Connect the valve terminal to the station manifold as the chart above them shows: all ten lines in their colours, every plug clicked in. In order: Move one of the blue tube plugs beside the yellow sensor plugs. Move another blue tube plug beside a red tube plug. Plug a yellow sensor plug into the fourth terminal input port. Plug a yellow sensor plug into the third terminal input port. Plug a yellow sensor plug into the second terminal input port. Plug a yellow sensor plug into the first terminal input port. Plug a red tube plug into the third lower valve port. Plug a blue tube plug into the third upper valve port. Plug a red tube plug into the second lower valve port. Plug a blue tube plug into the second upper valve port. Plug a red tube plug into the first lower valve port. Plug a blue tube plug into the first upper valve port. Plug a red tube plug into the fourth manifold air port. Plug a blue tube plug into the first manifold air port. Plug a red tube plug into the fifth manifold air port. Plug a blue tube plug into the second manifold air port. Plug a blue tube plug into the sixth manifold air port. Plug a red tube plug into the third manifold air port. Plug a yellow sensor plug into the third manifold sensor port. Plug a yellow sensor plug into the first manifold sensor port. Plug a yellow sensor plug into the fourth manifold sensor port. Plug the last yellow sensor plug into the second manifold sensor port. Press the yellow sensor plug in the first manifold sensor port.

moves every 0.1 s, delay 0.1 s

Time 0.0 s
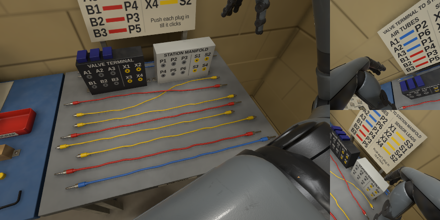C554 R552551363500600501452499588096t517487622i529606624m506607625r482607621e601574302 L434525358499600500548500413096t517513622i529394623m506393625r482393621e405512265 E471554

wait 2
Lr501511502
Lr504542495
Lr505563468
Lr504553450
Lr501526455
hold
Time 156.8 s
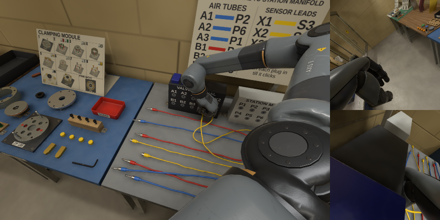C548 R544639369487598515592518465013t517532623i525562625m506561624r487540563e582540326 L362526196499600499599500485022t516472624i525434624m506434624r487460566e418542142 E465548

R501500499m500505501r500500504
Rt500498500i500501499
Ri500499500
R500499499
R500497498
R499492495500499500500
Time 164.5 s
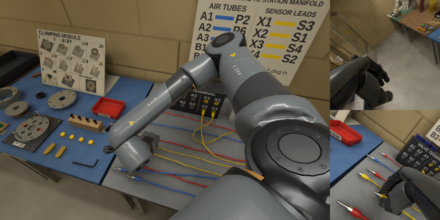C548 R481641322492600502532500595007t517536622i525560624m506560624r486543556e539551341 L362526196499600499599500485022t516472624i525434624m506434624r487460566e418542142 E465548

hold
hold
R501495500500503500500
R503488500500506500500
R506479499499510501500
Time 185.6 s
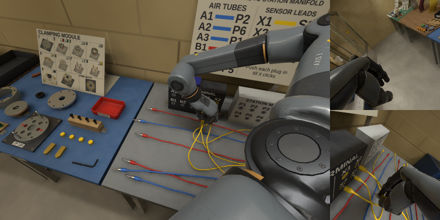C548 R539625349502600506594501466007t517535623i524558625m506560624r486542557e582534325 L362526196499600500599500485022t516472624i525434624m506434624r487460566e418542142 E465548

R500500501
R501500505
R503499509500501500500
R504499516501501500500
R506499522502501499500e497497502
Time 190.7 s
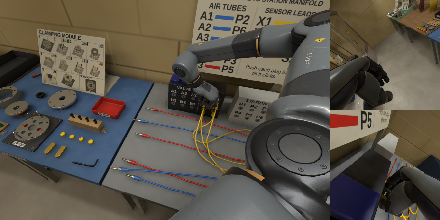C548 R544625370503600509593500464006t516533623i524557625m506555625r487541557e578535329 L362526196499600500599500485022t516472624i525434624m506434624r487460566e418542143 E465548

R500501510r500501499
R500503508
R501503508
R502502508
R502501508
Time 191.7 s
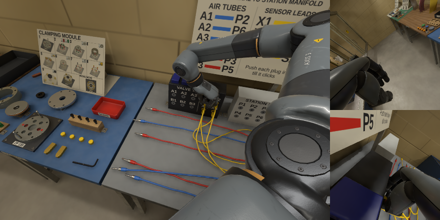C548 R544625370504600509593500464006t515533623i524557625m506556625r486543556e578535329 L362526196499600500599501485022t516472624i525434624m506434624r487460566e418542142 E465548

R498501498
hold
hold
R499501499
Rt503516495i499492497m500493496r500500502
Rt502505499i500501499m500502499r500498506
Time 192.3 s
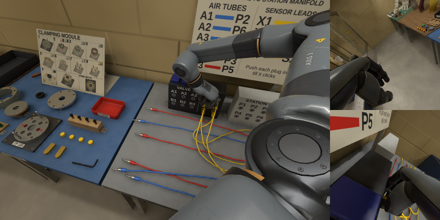C548 R544625370503599510593500464006t516533623i524557625m506555625r486543557e578535328 L362526196499600499599501485022t516472624i525434624m506434624r487460566e418542142 E465548

Rt501496501i501508500m500509500r500498506
Rt501494501i501508500m500510500r500499505
Rt500493501i501508500m500509500r500500506
Ri500503500m500504500
Rt500499500m500501500
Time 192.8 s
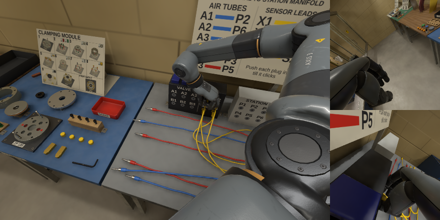C548 R544625369503599510593500465023t517527624i525567625m506567625r487541566e578535328 L362526196499600500599500485022t516472624i525434624m506434624r487460566e418542142 E465548

Ri500499500r500500501
R500498499
R499495497
R497490493500499500500
R495486489500497500500
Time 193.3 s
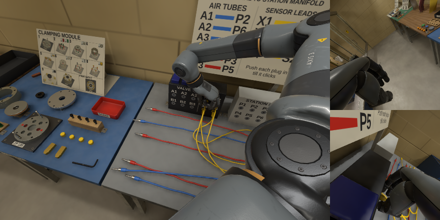C548 R543623368503599510594501465022t517527624i525566625m506566625r487541567e579535327 L362526196499600499599500485022t516472624i525434624m506434624r487460566e418542142 E465548

R492485486500493500500
R487487484500489500500
R481490486499486500500
R476494490499483499500
R473497494500482499500
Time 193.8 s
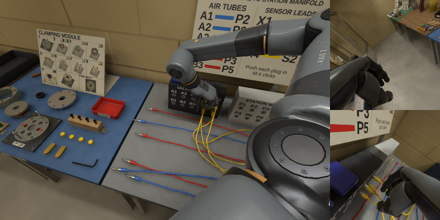C548 R535617361501599510599500486022t517527624i525566625m506566625r487541567e580532326 L362526196499600500599501485022t516472624i525434624m506434624r487460566e418542142 E465548

R472499498500482500500e485498509
R471500500499482500500
R471501502500481500500
R472502504500481500500
R472503505500482500500
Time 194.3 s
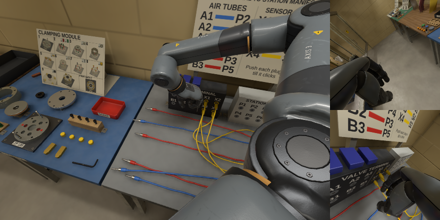C548 R520617361498600510598500521022t517527624i525566625m506566625r487541567e572532331 L362526196499600499599501485022t516472624i525434624m506434624r487460566e418542142 E465548

R472504506500482500500
R473505507500481500500
R474506508500481500500
R474507509500482500500
R475508510500482500500
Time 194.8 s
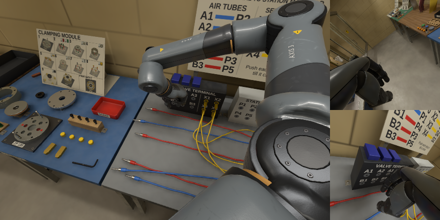C548 R505620365495600508585500553022t517527624i525566625m506566625r487541567e564534335 L362526196499600500599501485022t516472624i525434624m506434624r487460566e418542142 E465548

R475510510500482500500
R476512511500482500500
R478513511500481500500
R480515512500481500500
R482516512500482501500
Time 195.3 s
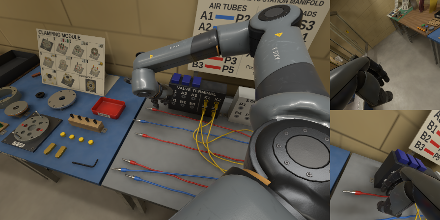C548 R492627371494600505562500579022t517527624i525566625m506566625r487541567e557537338 L362526196499600500599500485022t516472624i525434624m506434624r487460566e418542142 E465548

R484519513500482501500e494503502
R488521513500481500500
R491521513501482500500
R494521511500484500500
R498517508500488500500
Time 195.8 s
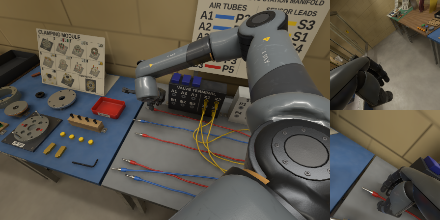C548 R486638378492600502533500595022t517527624i525566625m506566625r487541567e554540339 L362525196499600500599500485022t516472624i525434624m506434624r487460566e418542142 E465548

R500512506500492501500
R500506503500496501500
hold
hold
R500501502
R501503505500502500500
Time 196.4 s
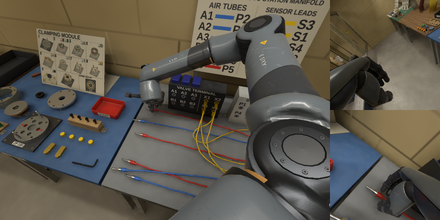C548 R485641379492600502525501597022t517527624i525566625m506566625r487541567e555541339 L362525196499600500599500485022t516472624i525434624m506434624r487460566e418542142 E465548

R501506509500504500500
R501508511500504500500
R501509509500503500500
R500510506500502500500
R500511503
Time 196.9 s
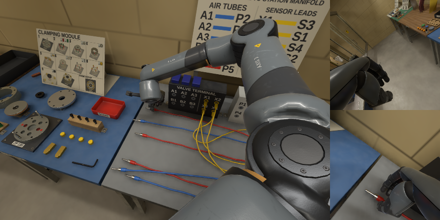C548 R486645383492600502531501595022t517527624i525566625m506566625r487541567e552545340 L362525196499600499599500485022t516472624i525434624m506434624r487460566e418542142 E465548

R500511501501501500500
R500509500
R501506500
hold
hold
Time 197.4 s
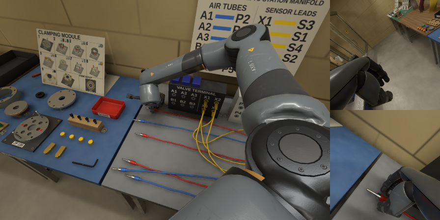C548 R486649385492600503532500595022t517527624i525566625m506566624r487541567e550547341 L362525196499600500599501485022t516472624i525434624m506434624r487460566e418542142 E465548

hold
R500504500t500503500i500497500m500498501
R500505499t500506500i500495500m500496500
Rm500495500
Rt500506500i500495500m500495500
Rt500506499i500495500m500495500
R501505500t500507499i500495500m500495500
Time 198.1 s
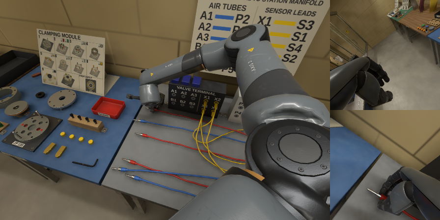C548 R485648384492600503532500595012t516531624i525560625m506561624r487541567e550547341 L362525196499600500599501485022t516472624i525434624m506434624r487460566e418542142 E465548

Rt500503499i499494500m500498500
Rt501513496i500495498m500496498r500500499
Rt503525490i499490495m500491495r500500497
Rt505535485i499485493m500487493
Rt505533485i499485493r500500497
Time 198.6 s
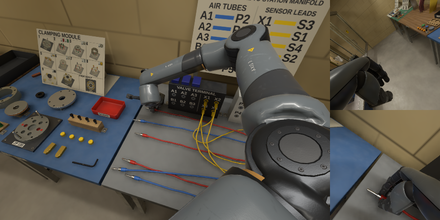C548 R485649384491600503532500595007t516534623i524558624m506559624r487541565e550547341 L362525196499600500599501485022t516472624i525434624m506434624r487460566e418542142 E465548

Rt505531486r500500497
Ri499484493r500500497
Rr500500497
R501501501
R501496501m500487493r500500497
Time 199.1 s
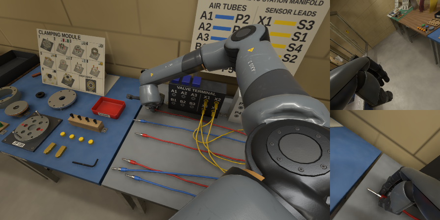C548 R485649384492600503532500595006t516535623i524558624m506559624r487541561e550547341 L362525196499600500599500485022t516472624i525434624m506434624r487460566e418542142 E465548

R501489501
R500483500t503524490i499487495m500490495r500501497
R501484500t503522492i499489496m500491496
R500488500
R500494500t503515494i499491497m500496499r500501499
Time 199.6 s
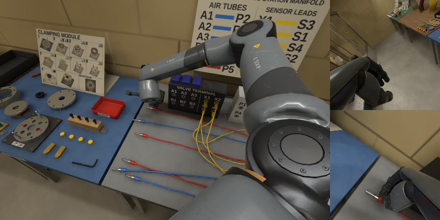C548 R486642384492600503532500595000t517545620i524554623m506552621r487542557e552543340 L362525196499600500599500485022t516472624i525434624m506434624r487460566e418542142 E465548

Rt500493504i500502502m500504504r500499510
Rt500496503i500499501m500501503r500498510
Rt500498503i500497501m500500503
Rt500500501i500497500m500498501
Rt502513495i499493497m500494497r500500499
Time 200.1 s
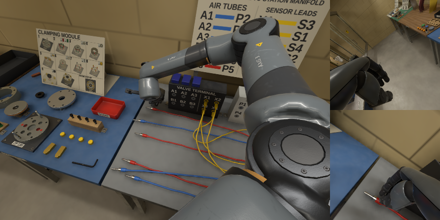C548 R486641384492600503532500595000t516541624i524554625m506554625r487540566e553543340 L362525196499600499599500485022t516472624i525434624m506434624r487460566e418542142 E465548

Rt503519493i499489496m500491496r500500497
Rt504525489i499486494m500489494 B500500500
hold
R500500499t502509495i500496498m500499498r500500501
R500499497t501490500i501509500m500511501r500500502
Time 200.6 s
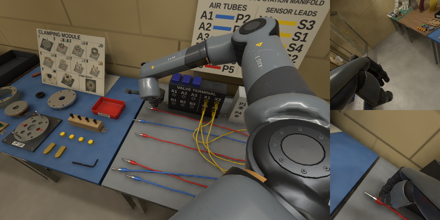C548 R486642384492600503532500595000t516545623i524553625m506551624r487540564e553543340 L362525196499600499599500485022t516472624i525434624m506434624r487460566e418542142 E465548

R501499494t500481500i501514501m500515501r500500503
R501499493i501514501m500514502
R501499493i501508500m500508501
R500499494
R500499496t500499501
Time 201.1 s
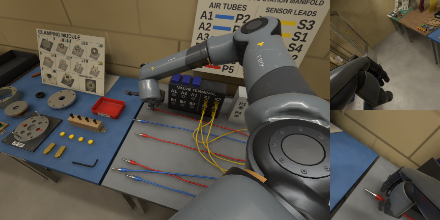C548 R486641381492600503532500595023t516527623i525567625m506566625r487540567e553542340 L362525196499600500599500485022t516472624i525434624m506434624r487460566e418542142 E465548

R500499498
Rt501501501i500499500m500499500
hold
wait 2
R500501502
R500503505
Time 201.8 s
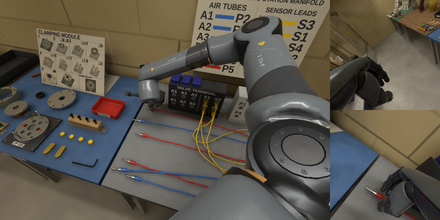C548 R486641380492600503532500595022t517527624i525566625m506566625r487540567e553542340 L362525196499600500599500485022t516472624i525434624m506434624r487460566e418542142 E465548

R501506508500501500500
R501509510
R500510508500501500500
R500511506
R500511503
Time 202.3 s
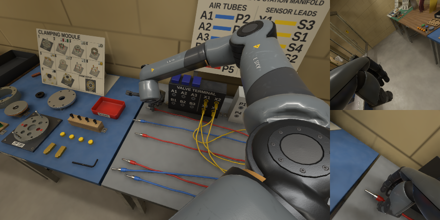C548 R486645384492600503533500594022t517527624i525566625m506566625r487540567e551545340 L362525196499600500599500485022t516472624i525434624m506434624r487460566e418542142 E465548

R500510500
R501508500
R501506500
Rm500501500
hold
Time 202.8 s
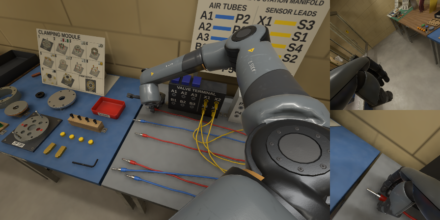C548 R486648385492600503533500594022t517527624i525566625m506565624r487540567e550547341 L362525196499600500599500485022t516472624i525434624m506434624r487460566e418542142 E465548

hold
R500504499t500503500i500496500m500498501
R500505499t500506500i499494500m500496501
Ri499494500
Rt500506500i499494500m500495500
Rt500505500i499494500m500495500
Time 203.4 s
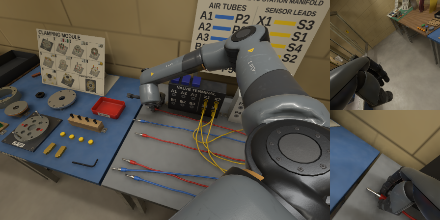C548 R486648385492600504533499594012t517532624i525560625m506563625r487540567e550547341 L362525196499600500599501485022t516472624i525434624m506434624r487460566e418542142 E465548

R500505497t500501500i500498500m500495500
Rt500502499i500496499m500499500
Rt501513495i499491496m500495497r500500498
Rt503525490i499485494m500490495r500500497
R500505498t504533485i499482492m500486493
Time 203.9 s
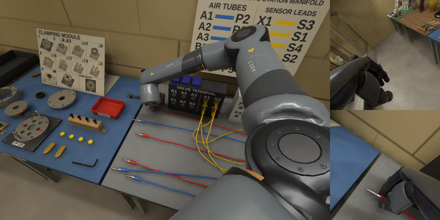C548 R486649385492600503533500594007t517535623i525558625m506560624r487540565e550547341 L362525196499600500599500485022t516472624i525434624m506434624r487460566e418542142 E465548

Rr500500497
R500505499499500500500r500500497
Ri498482492r500500497
R500504499t505530486r500500497
R500500499
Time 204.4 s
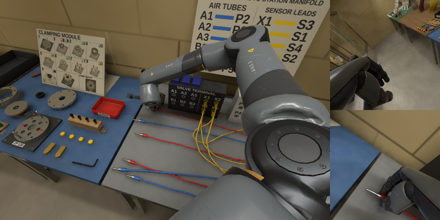C548 R486649385491600503534500594006t516536623i525558625m506559624r487540561e550547341 L362525196499600500599501485022t516472624i525434624m506434624r487460566e418542142 E465548

R501496499r500501497
R500489500
R500483501t504524491i499485495m500490496r500501498
R501484500t504521492i499486495m500491496r500501498
R500488500
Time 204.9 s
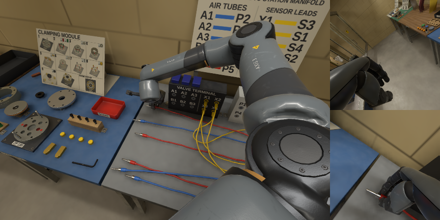C548 R486643384492600502533500594006t516536623i524558625m506560624r487541557e552544340 L362525196499600500599500485022t516472624i525434624m506434624r487460566e418542142 E465548

Rr500501499
R500498501
R500500500
hold
hold
hold
